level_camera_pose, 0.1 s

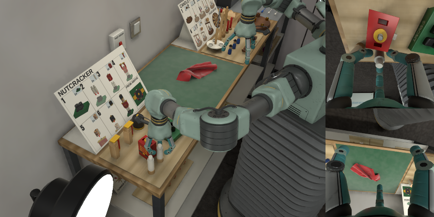R 355 689 1168, 0 100 0, -80 0 -60, 142, tips 0 -82 147, 71 41 147, -71 41 147. L -16 852 730, 0 100 0, -2 0 100, 37, tips 0 26 147, 23 -13 146, -23 -13 146. Base. Camera 931, 0 66 75, 100 1 0
R589672542500600500420500440142t500500500i500500500m500500500 L496713433500600500498500600037t500500500i500500500m500500500 B500500500

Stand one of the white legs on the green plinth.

L496713433500600500498500600034t500497500i498501500m502501500
